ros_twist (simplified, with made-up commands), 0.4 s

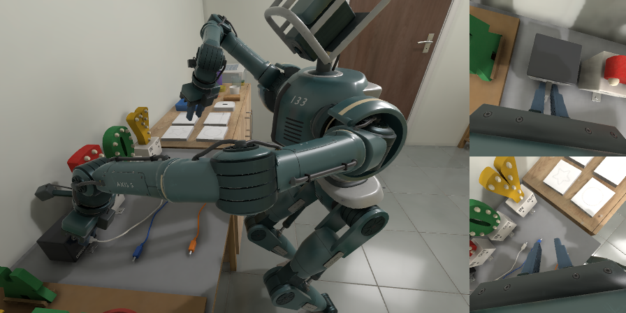R 383 -138 209, 29 -41 -86, -83 -56 -1, 27. L 675 154 46, 44 -16 -89, -33 -94 1, 12. Base. Camera 391 591 481, -16 -84 -52, -98 21 -4

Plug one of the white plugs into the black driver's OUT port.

right_twist: {linear: {x: 0.000, y: 0.000, z: 0.000}, angular: {x: 0.00, y: 0.00, z: 0.00}}
right_gripper: {position: 0.027}
left_twist: {linear: {x: -0.036, y: 0.012, z: 0.002}, angular: {x: 0.02, y: 0.03, z: 0.00}}
left_gripper: {position: 0.000}
cmd_vel: {linear: {x: 0.002, y: -0.001}, angular: {z: -0.005}}
